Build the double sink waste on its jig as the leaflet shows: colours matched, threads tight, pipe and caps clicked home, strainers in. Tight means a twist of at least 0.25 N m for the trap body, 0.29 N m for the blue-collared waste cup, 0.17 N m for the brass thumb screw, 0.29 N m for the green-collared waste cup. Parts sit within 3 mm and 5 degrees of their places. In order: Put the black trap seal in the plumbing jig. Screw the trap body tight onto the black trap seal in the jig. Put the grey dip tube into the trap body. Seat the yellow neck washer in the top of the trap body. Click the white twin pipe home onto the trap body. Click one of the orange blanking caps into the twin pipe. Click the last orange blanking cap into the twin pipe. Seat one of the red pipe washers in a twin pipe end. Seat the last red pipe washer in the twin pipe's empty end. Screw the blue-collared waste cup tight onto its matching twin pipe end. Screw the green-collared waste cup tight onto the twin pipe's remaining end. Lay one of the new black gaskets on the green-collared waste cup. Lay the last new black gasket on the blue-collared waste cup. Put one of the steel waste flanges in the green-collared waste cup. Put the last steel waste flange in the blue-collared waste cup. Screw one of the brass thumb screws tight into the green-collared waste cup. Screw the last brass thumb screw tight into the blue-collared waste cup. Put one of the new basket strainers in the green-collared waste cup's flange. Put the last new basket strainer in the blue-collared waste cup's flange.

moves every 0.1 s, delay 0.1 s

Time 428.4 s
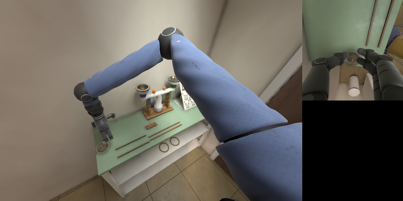C538 R422653344501600499551498414024t500476677i515523678m485522678e516521369 E492538

R469516480501504501500
R479510486501502501500
R490504493
R498501497500500501500
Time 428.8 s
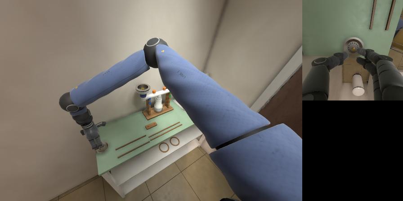C538 R412659338501600500547499412024t500476677i515523678m485522678e505527366 E492538

hold
hold
hold
hold
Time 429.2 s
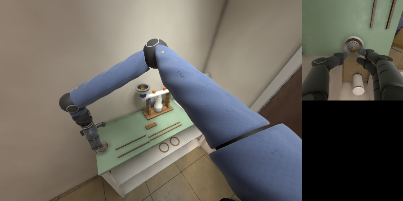C538 R412659338500600499548499412024t500476677i515523678m485522678e506527367 E492538

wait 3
R501499500
hold
hold
R500500499
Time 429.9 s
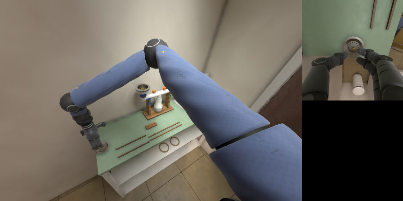C538 R413659338500600499548499412024t500476677i515523678m485522678e506527367 E492538

hold
R500501499
R500511499e497506500
R500521498
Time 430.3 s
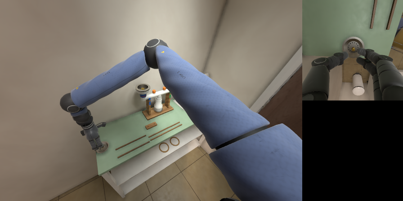C538 R413661338500600499548499412024t500476677i515523678m485522678e505528367 E492538

R499522498
R500517499
R500509499
hold
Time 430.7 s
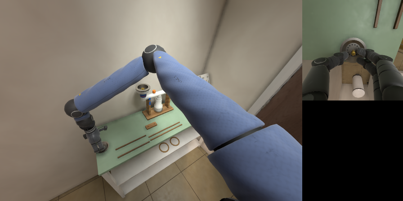C538 R413669337500600499548499412024t500476677i515523678m485522678e504533367 E492538

hold
hold
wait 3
Rt500505500i500496500m500495500
hold
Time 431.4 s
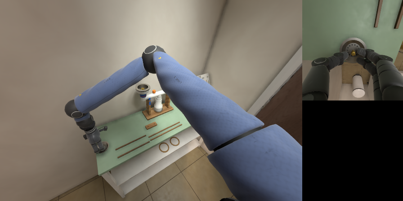C538 R413669337500600499548499412023t500477677i515522678m485522678e504533367 E492538

Rt500505500m500495500
Rt500505500i500496500m500495500
Rt500505500i500496500m500495500
Rt500505500i500496500m500495500
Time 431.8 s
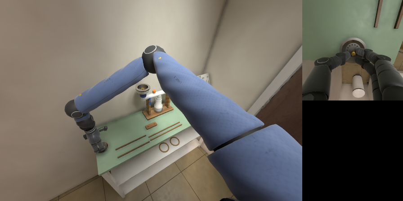C538 R413669337500600499548499412010t500484677i515517678m485515678e504533367 E492538

Rt500505500i500496500m500495500
Rt500505500i500496500m500495500
Rt500500499i500501500m500495500
Rt500502499i500499499m500499499
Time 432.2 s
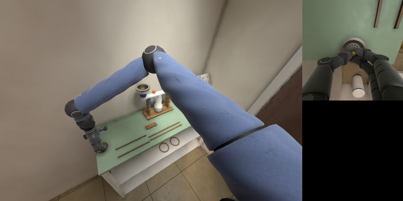C538 R413669337500600499548499412003t500487677i515515678m485510678e504533367 E492538

Rt500504498i500496499m500499499
Ri500496499
hold
hold
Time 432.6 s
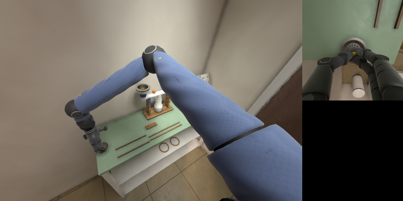C538 R413669337500600499548499412002t500488676i515515678m485509677e504533367 E492538

R500489499
R501478500
R505468504500498500500
R511462509500494500500
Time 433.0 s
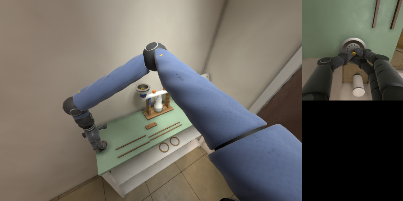C538 R414661338500600500549500413002t500488676i515516678m485509677e507528367 E492538

R518454517500490500500e528463501
R525449524500488500500e535458500
R530446529500485500500e541457499
R531446530500483500500e542458497
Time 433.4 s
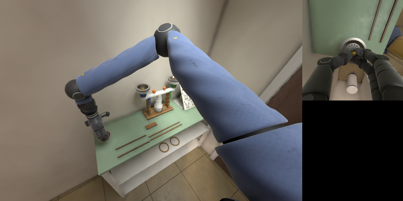C538 R423640348499600500564500423001t500488676i515516678m485509677e521510367 E492538

R532448531500481499500
R532449532500480499500
R533450532500479499500
R534450531500479499500
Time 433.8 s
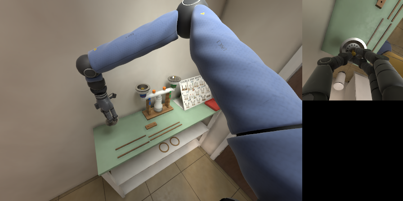C538 R437618362499600500584501445001t500488676i515516678m485509677e540492364 E492538

R534451531500478499500e537465485
R534451532500478499500i500495498e534466483
R535452533500479499500e533469482
R536455533500480499500e531472482
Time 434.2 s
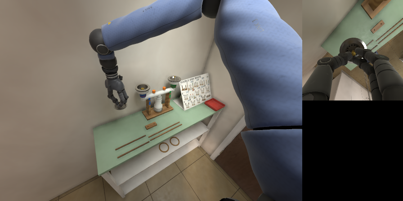C538 R453597377499600500597501475001t500488676i515515678m485509677e556477357 E492538

R536460532500481499500e528476483
R536466532500483499500e524481485
R535475533500486499500e521487488
R534483535501488499500e517492492
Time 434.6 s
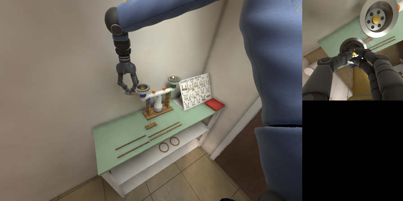C538 R469583392499600499600501500001t500488676i515515678m485509677e568468350 E492538

R532493536501490499500e514498497
R530500535500491500500e510502501
R524503529500494500500e506505503
R516503520501497499500
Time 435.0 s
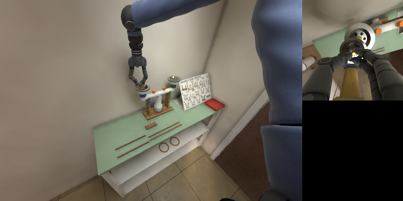C538 R482583407499600499599501513001t500488676i515515678m485509677e573468349 E492538

R507501509
hold
hold
hold
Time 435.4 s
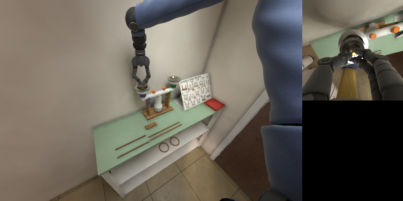C538 R484583409500600499599500514001t500488676i515515678m485509677e574468349 E492538

hold
hold
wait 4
R498498498
R497498498
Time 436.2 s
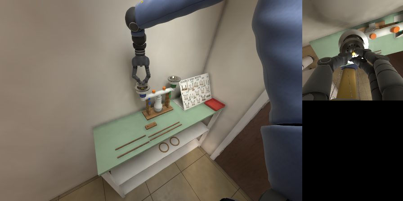C538 R484583409500600500599500514001t500488676i515515678m485509677e573468349 E492538

hold
hold
hold
R499504501501500499500
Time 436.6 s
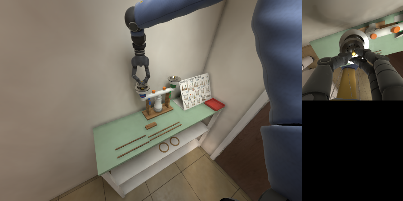C538 R483583409500600500599500514001t500488676i515515678m485509677e573468349 E492538

R498509504502500498500
R497511505502500498500
R498511503502500498500
R499511501502500498500
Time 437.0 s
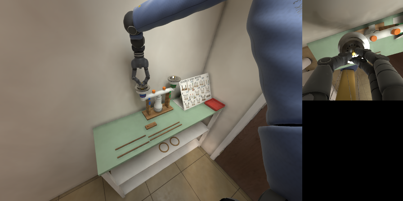C538 R483588412503600502599497514001t500488676i515515678m485509677e570470351 E492538

R499510500
R499506499
hold
hold
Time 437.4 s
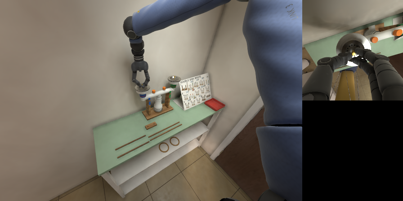C538 R483591412504600503599496514002t500488677i515516678m485509677e569471352 E492538

Rt500502500i500496499
Rt500501500i500499500
Rt500499500i500501500m500501500
Rt500498500i500502500m500503500
Rt500496500i500503500m500504500
Rt500495500i500504500m500505500
Rt500491500i500507500m500510501
Rt500493500i500504500
